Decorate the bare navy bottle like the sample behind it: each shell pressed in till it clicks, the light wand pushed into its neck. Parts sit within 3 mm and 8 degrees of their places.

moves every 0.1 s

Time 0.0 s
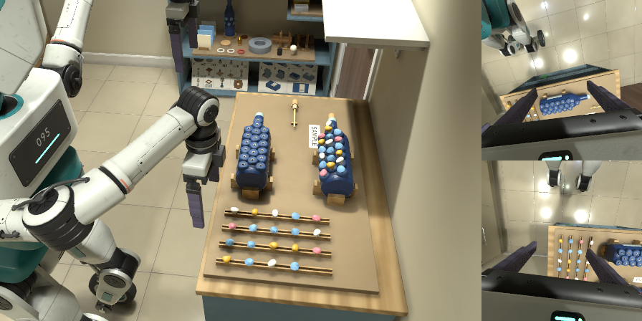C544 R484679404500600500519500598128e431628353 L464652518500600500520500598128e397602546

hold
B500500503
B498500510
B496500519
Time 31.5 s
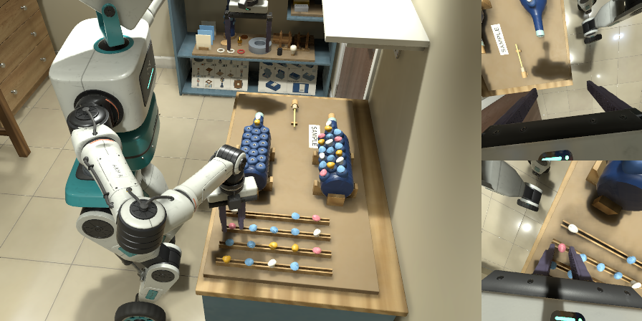C544 R497736429500600500597500523037e457652368 L510685592500600500401500511128e443629624

hold
R500500500
hold
hold
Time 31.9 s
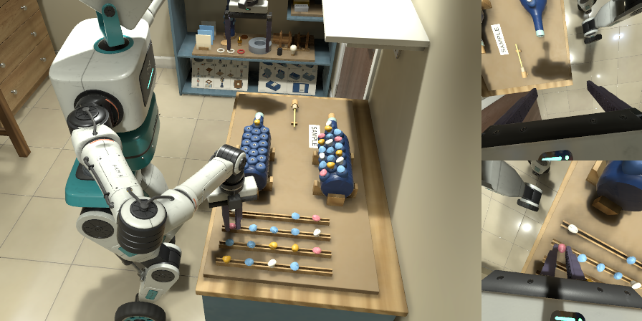C544 R497736429500600500597500523019e457652368 L510685592500600500401500511128e443629624

hold
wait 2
R500492500
R500483501500501500500
R501472504500506500500
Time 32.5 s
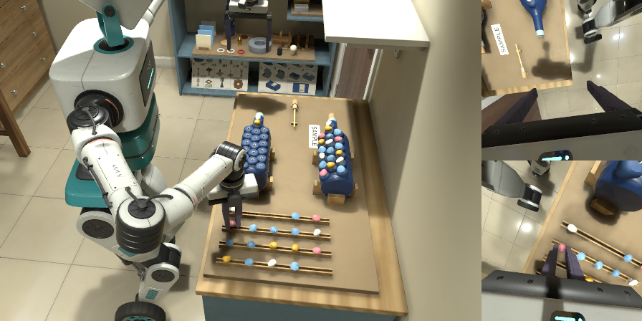C544 R497734429500600500597500522019e457651367 L510685592500600500401500511128e443629624

R502462510500511500500
R503457523500515501500
R504457536500517501500e530481522
R506464547500519500500e537478531
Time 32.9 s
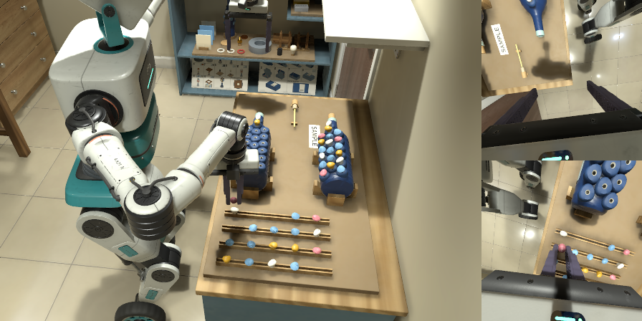C544 R498717437500600500600500504019e464644372 L510685591500600500401500511128e443629624

R507473554500521500500
R508481557500522500500
R508487559501522500500
R508492561501521500500
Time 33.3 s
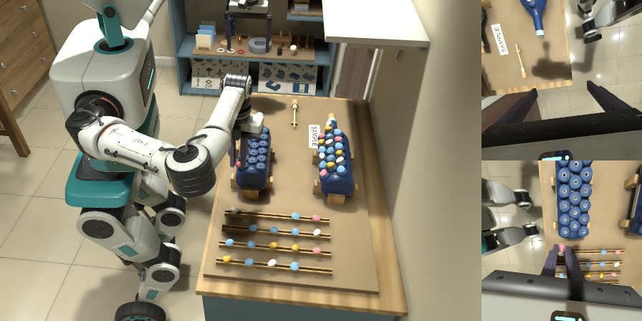C544 R501706461500600499596500472019e481638392 L510685592500600500401500511128e443629624

R508495561501521499500
R508497561501520499500
R508499561501518499500e517494557
R507501556501516499500e511494553
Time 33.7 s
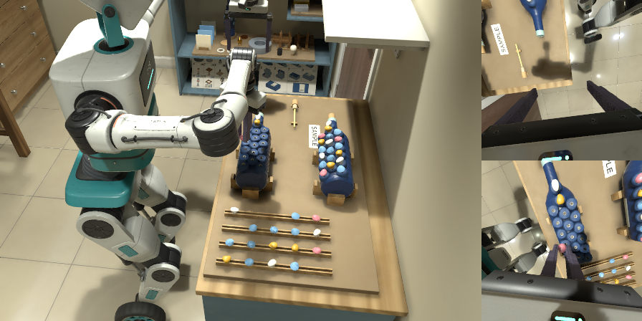C544 R504703492500600499581500441019e491635418 L510685592500600500401500511128e443629624

R507502549501513499500
R506505536501507499500
R504509523
R503509511
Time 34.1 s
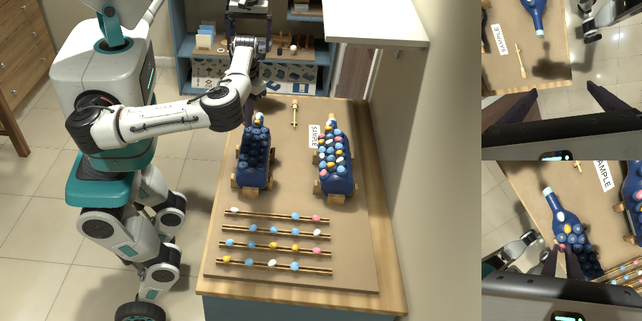C544 R506706509500600500573500432019e493635435 L510685592500600500401500511128e443629624

R501506503
hold
hold
hold
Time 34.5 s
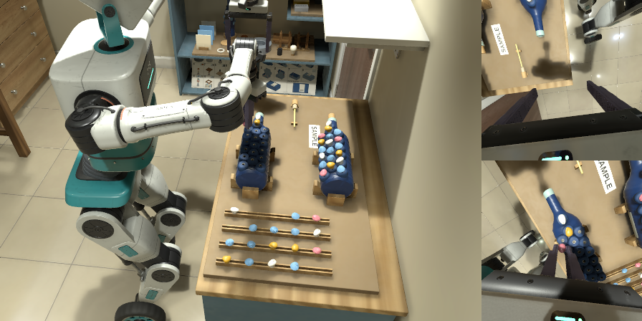C544 R506707509500600500573500432019e493636435 L510685592500600500401500511128e443629624

R505504504
R508507508
R506508506
R502506502
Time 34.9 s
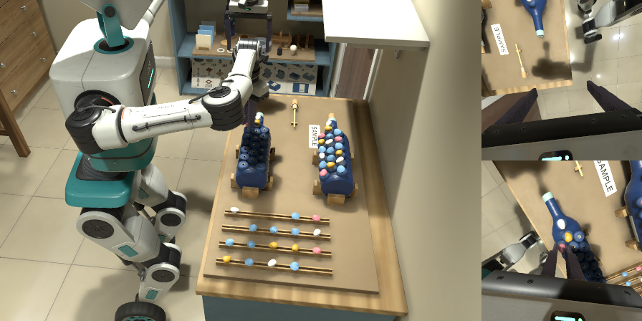C544 R509709512500600500573500432019e493638438 L510685592500600500401500511128e443629624

R500505500
R500505500
R500503500
hold
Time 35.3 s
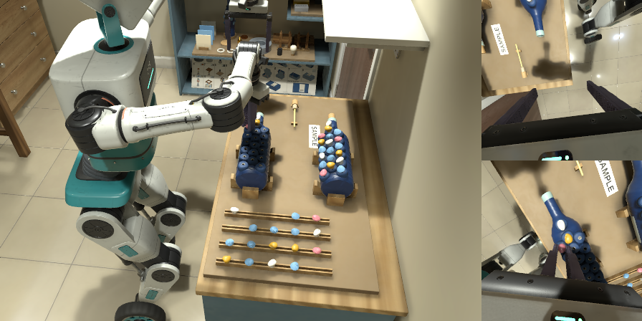C544 R509711512500600500573500432019e494639438 L510685592500600500401500511128e443629624

hold
R500500500500500501510
R500500500500500501505
hold
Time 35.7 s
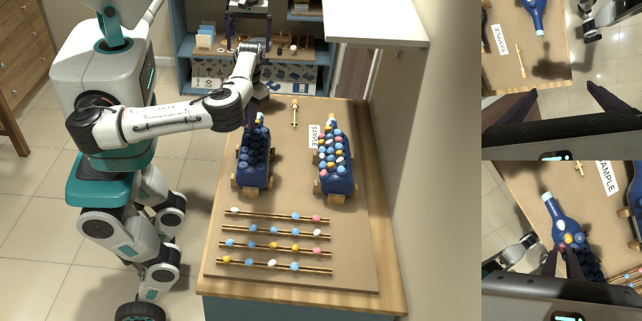C544 R509711512500600500573500432022e494639438 L510685592500600500401500511128e443629624

hold
R500498500
R500493500
R501489499
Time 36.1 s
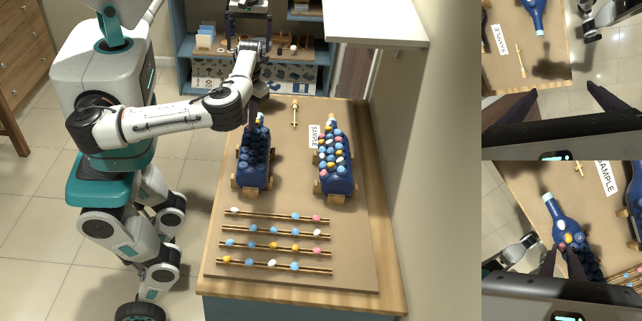C544 R509709512500600500573500432024e494638438 L510685592500600500401500511128e443629624

R506492494
R511497490
R508502492
R503506497
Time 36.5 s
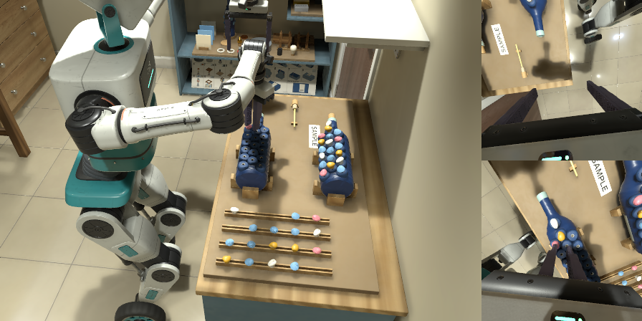C544 R512709509500600500573501432024e494637436 L510685591500600500401500511128e443629624

R500508500
R500509500
R500508500
hold
hold
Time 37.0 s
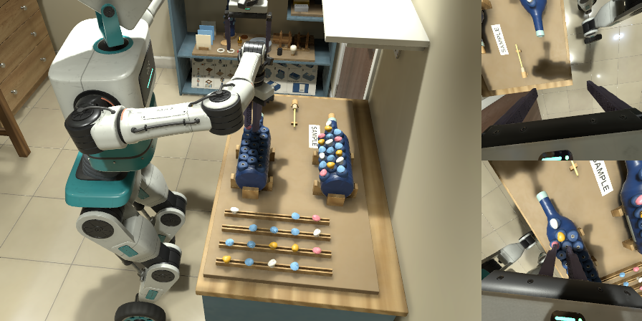C544 R512710509499600501573501432024e494638436 L509685591500600500401500511128e443629624

R500500499
R500493496499500499500
R499488482499495499500
R498486466500490499512
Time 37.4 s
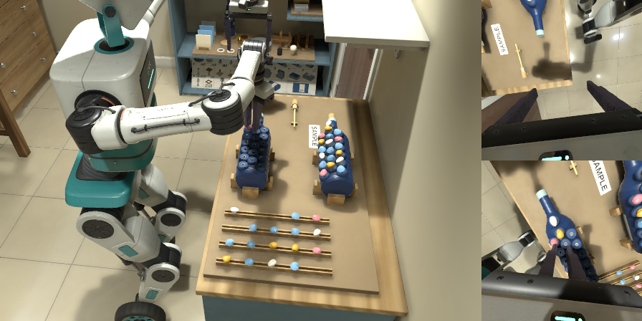C544 R512707505500600500575500434024e493637432 L510685592500600500401500511128e443629624

R499492452500487500500
R500498443500484501500
R500501439500482501500
R500502439499481500500
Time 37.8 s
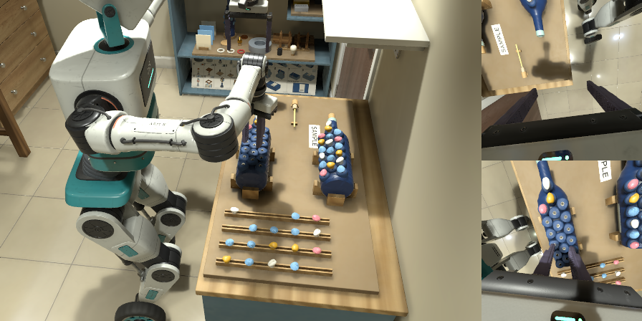C544 R512705481500600501589500454036e489637409 L510685592500600500401500511128e443629624

R499503440499480500500
R499506440499480501500
R500509440499480501500e471505456
R500513441499481500500
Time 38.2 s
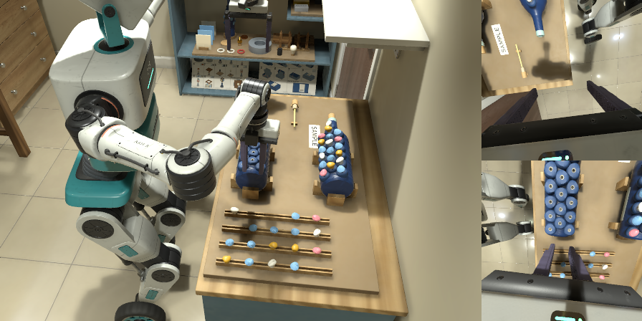C544 R512707458500600500598500479036e478640387 L510685592500600500401500511128e443629624

R500519443499482500500
R499526447499483501500
R499532459500485500500
R500535473500488500500
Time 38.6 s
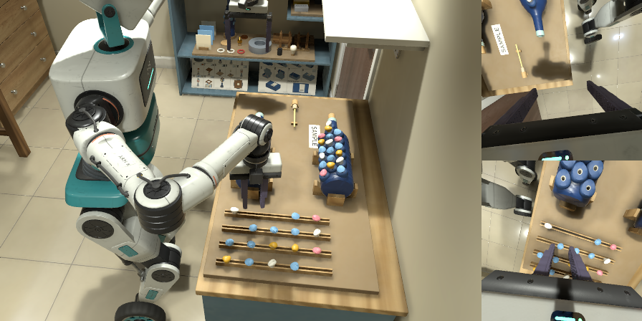C544 R512717433500600500600500506036e465646373 L510685591500600500401500511128e443629624

R500530485499493500500
R500523494
R500515499
R500508500
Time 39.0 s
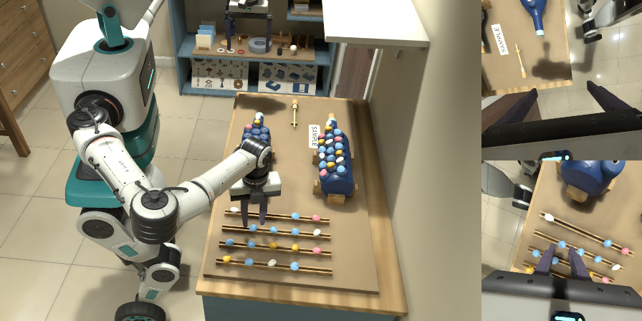C544 R512729428500600500599500515036e463650372 L510685592500600500401500511128e443629624

hold
hold
hold
R500508501
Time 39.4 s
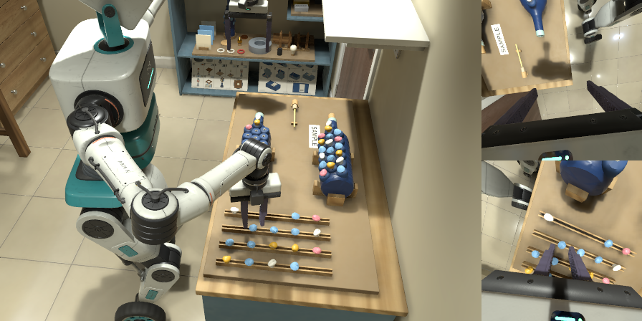C544 R512730428500600500599500515036e463651372 L510685592500600500401500511128e443629624

R500516501
R500515500
R501509500
R500504500
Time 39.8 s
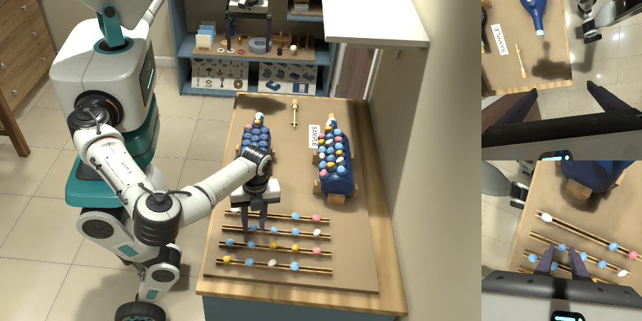C544 R512736428500600500599500515036e464653372 L510685592500600500401500511128e443629624

R500501500
hold
R500500500500500500464
hold
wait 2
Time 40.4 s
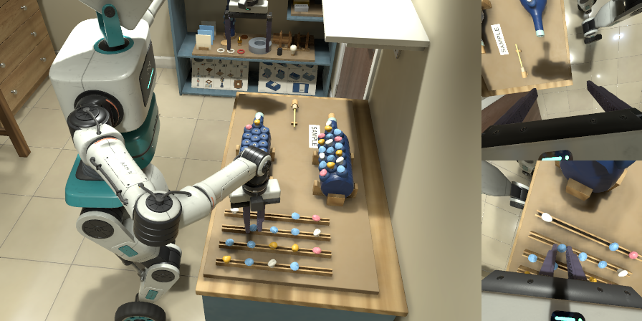C544 R512736428500600500599500515023e464653372 L510685592500600500401500511128e443629624

hold
hold
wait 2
R500492500e501492500
R500483501e500489500
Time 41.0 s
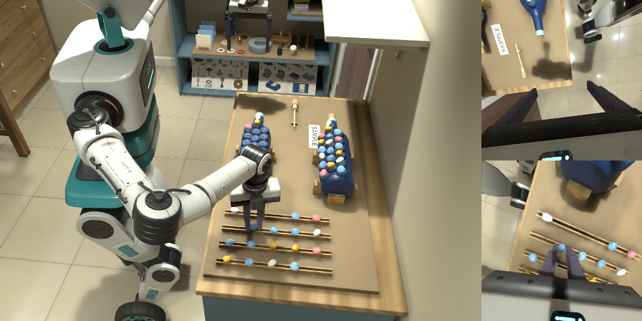C544 R512734428500600500599500515022e464652372 L510685592500600500401500511128e443629624

R501471504500498500500e500490500
R502462509500495500500
R504457522500494501500
R506457536500493501500
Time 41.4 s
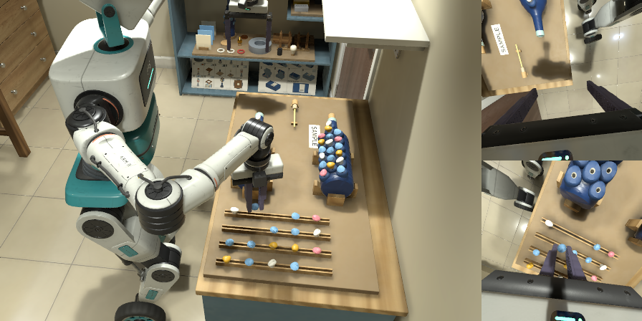C544 R513717435500600500598500522022e466646374 L510685591500600500401500511128e443629624

R508464547499492500500
R509473554500492500500
R510481558500492500500e532487541
R510487559500491500500e530488546
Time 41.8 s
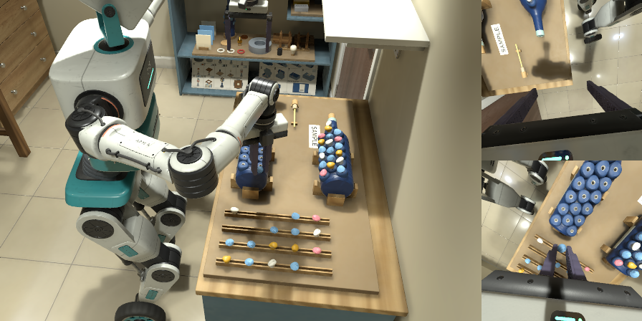C544 R517705459500600499594501534022e480640391 L510685592500600500401500511128e443629624

R510492560501491500500e527493549
R511495561501492499500
R510498561501493499500
R510499560501493499500
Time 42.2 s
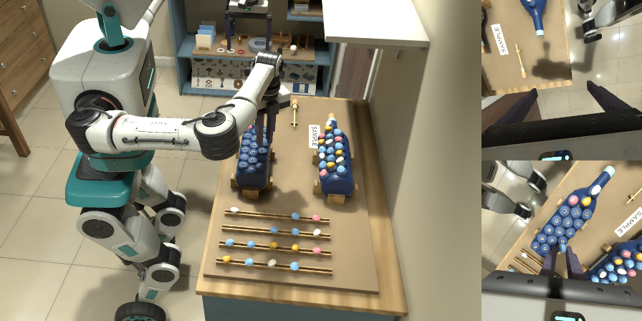C544 R521703487499600499589501545022e491638415 L510685592500600500401500511128e443629624

R510500555501493499500
R509502548501495499500
R507506536501497499500
R505509523
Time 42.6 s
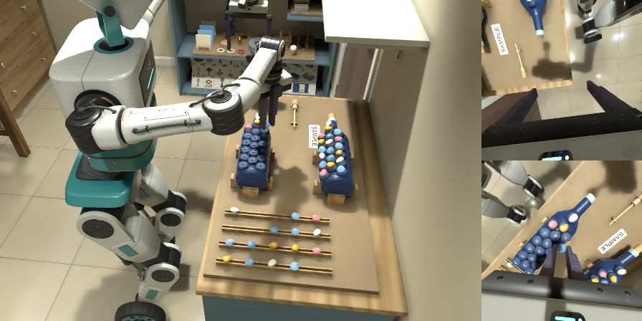C544 R524705506500600500586500552022e494639436 L510685592500600500401500511128e443629624

R503509510
R501506503
R500503500
hold
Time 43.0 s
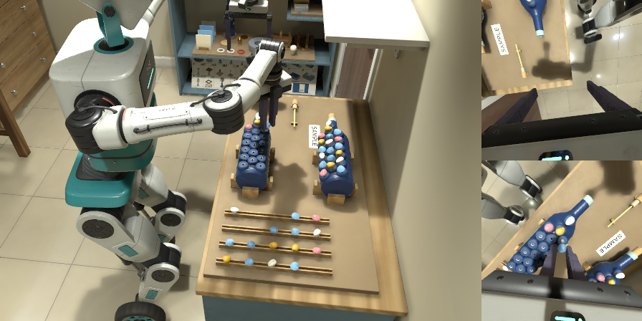C544 R524707507500600500586499551022e494640439 L510685592500600500401500511128e443629624

hold
hold
R497503505
R494507510
R496508508
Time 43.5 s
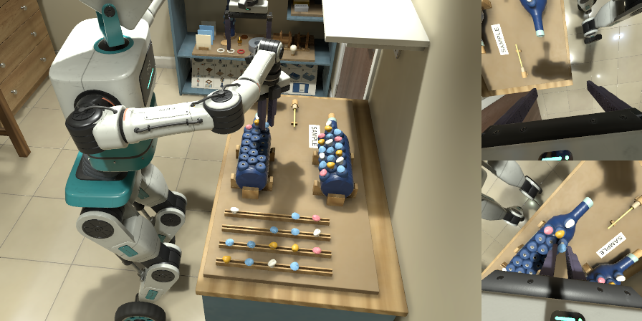C544 R523709510500600500586500551022e494641440 L510685592500600500401500511128e443629624

R499506502
R500505500
R500504500
R500503500
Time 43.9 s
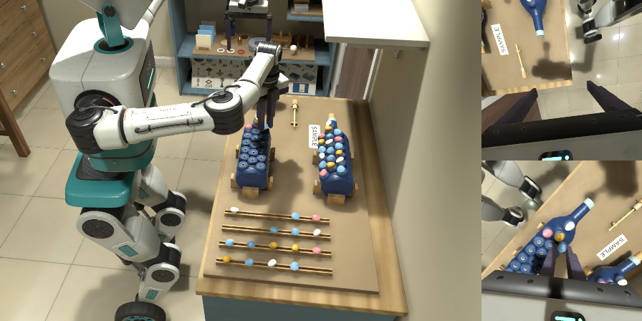C544 R523711510500600500586500551022e494642440 L510685591500600500401500511128e443629624

hold
hold
hold
R500500500499500500510
R500500500499500500506
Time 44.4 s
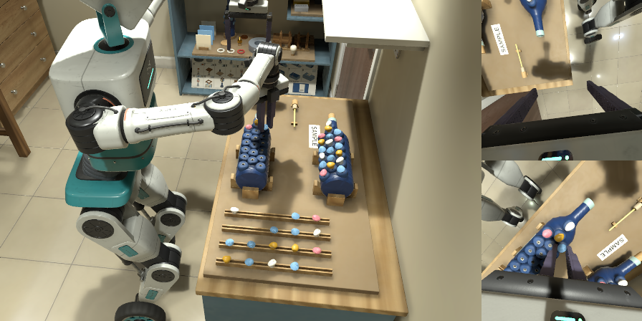C544 R523711510500600500586500551022e494642441 L510685592500600500401500511128e443629624

hold
hold
hold
hold
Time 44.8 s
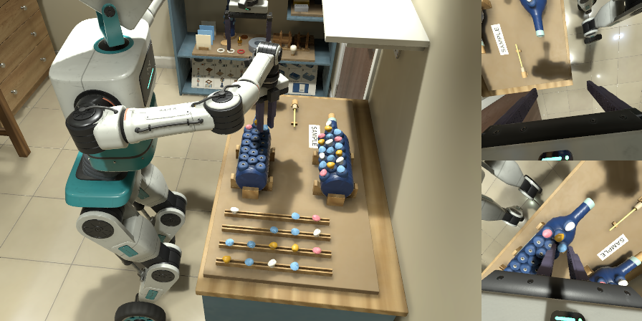C544 R523711510500600500586500551028e494642441 L510685592500600500401500511128e443629624

hold
hold
R500496500
R500490500
R496489497
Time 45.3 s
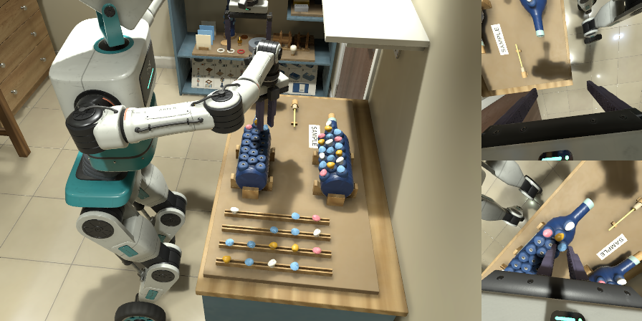C544 R523709510500600500586500551028e494641441 L510685592500600500401500511128e443629624

R488493493
R487499492
R493504496
R498508500500500501500
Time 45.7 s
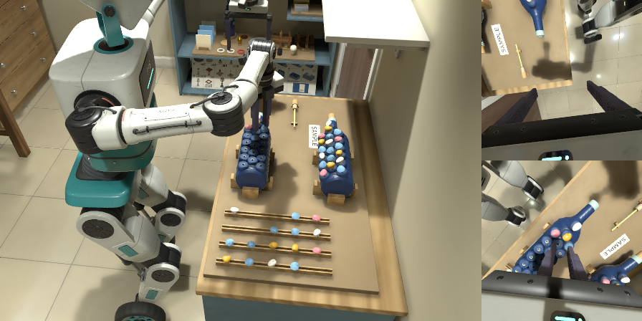C544 R519708508501600500586499551028e494640437 L510685591500600500401500511128e443629624

R500509500
R500508499
R500508499
hold
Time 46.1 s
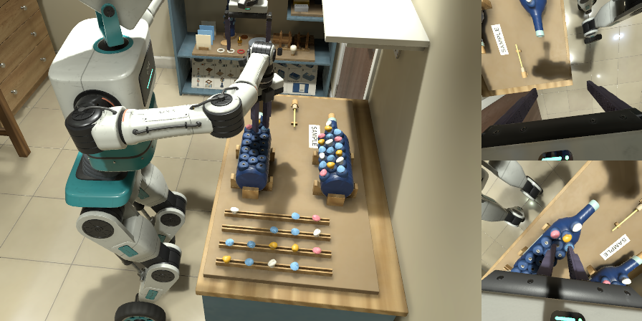C544 R519710508501600501586499551028e494641436 L510685591500600500401500511128e443629624

hold
R499500499
R501493495
R506488483499503501500
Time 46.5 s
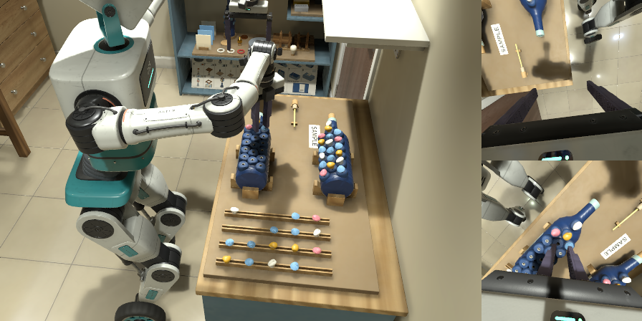C544 R519708507500600500586500551028e494641436 L510685592500600500401500511128e443629624

R510487469500506500508
R514493456500507500500
R518498448500508501500
R519500446500509501500
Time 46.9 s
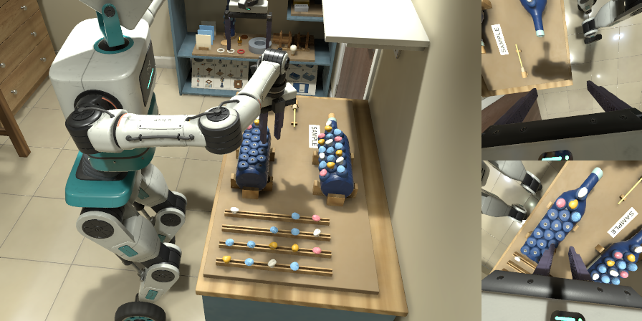C544 R525705489500600500591500542036e493639421 L510685592500600500401500511128e443629624

R518500445500509500500
R518500445499509500500e488498464
R518502445499510500500e488497469
R518505446500510500500e489503472
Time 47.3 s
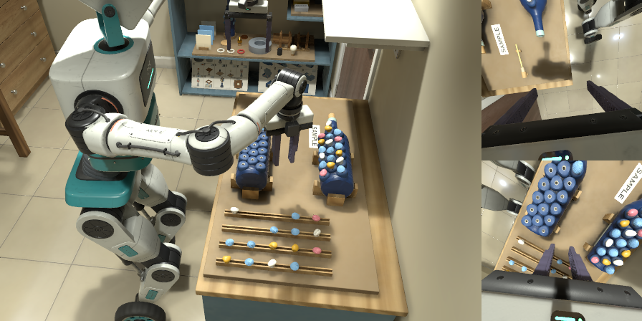C544 R535705462500600500597500526036e488639405 L510685592500600500401500511128e443629624

R518511447500510500500e489508474
R517521451499509500500e490511479
R515531457499508500500e492515484
R510537469499507500500e494515489
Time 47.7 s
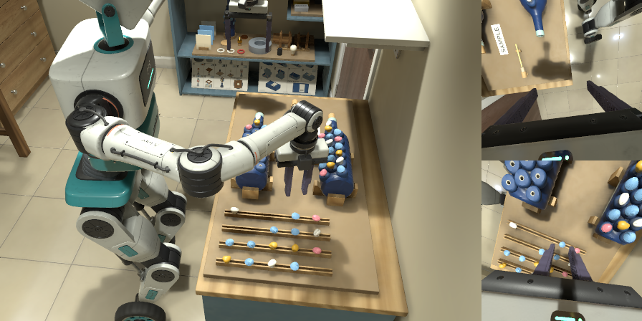C544 R542716441499600500599501513036e484644395 L510685592500600500401500511128e443629624

R506538481500506500500e497516494
R503531491500504499500
R501523497
R501514500
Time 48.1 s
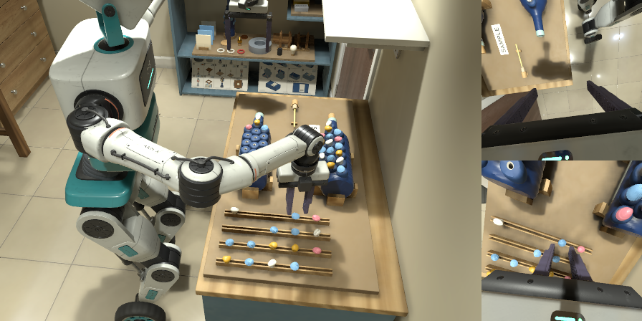C544 R543729437500600500600500508036e483650393 L510685592500600500401500511128e443629624

R500507501
R500502501
hold
R500500500
hold
R500501500
R500508500
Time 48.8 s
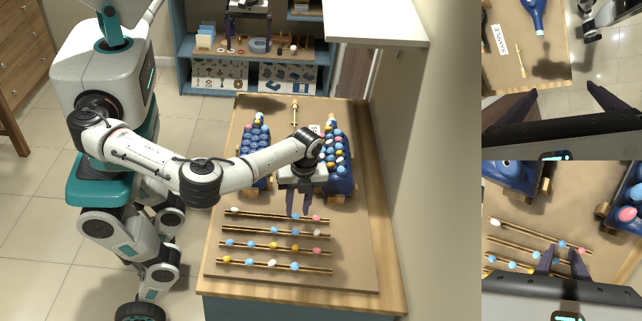C544 R543730438500600500600500508036e483651394 L510685592500600500401500511128e443629624

R500515500
R500515500
R500510500
R500504500
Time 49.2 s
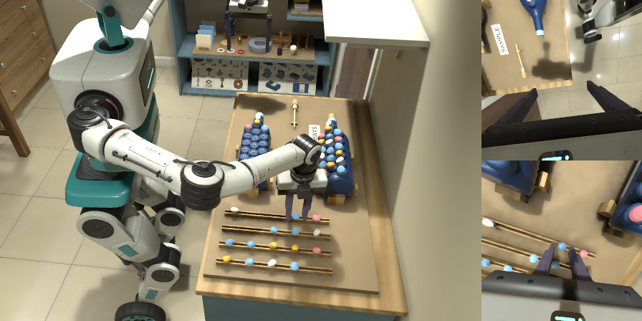C544 R543736438500600500600500508036e483654394 L510685592500600500401500511128e443629624

hold
R500500500500500500464
hold
hold
hold
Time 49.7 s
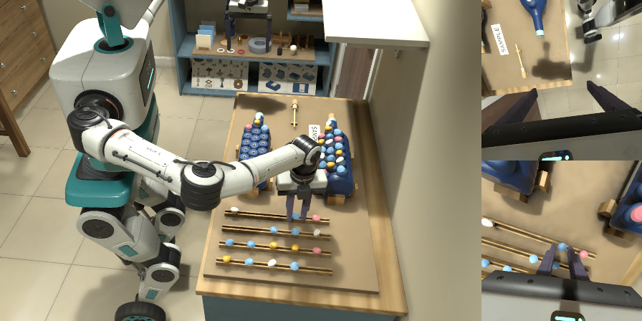C544 R543736438500600500600500508023e483654394 L510685592500600500401500511128e443629624

hold
hold
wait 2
R500492500
R500482500
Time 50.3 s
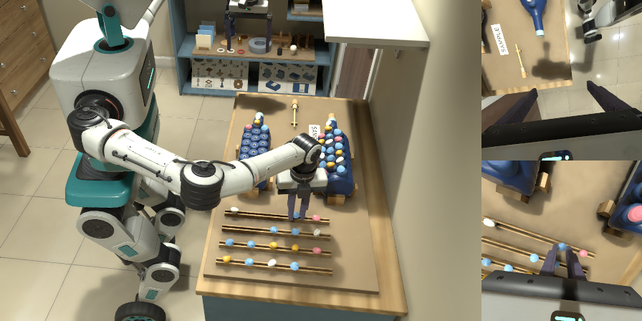C544 R543734438500600500600500508022e483653394 L510685592500600500401500511128e443629624

R499468503500501500500
R497457508500503500500
R492451519500504501500
R487450531500504501500
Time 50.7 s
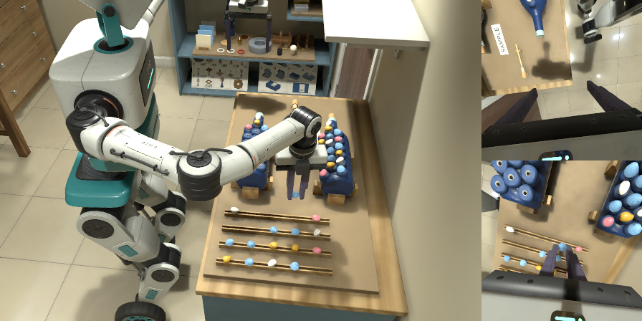C544 R541717442500600500600500504022e483646394 L510685592500600500401500511128e443629624

R482459544499504500500
R478472553500505500500e509482521
R475485558500505501500
R474494560500505501500
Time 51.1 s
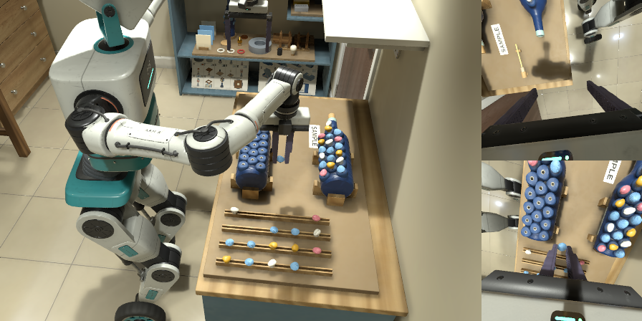C544 R532704464500600499600500497022e487638404 L510685592500600500401500511128e443629624

R475499561501504500500
R475500560501504500500
R476500556501504500500
R479500549501503500500
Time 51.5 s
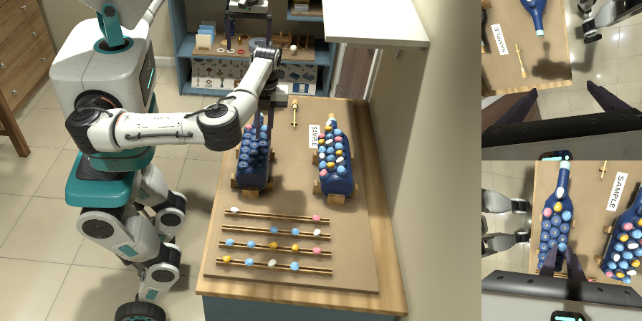C544 R519703493500600499600500490022e492637421 L510685592500600500401500511128e443629624

R485502538
R490505526
R495506513
R498505504
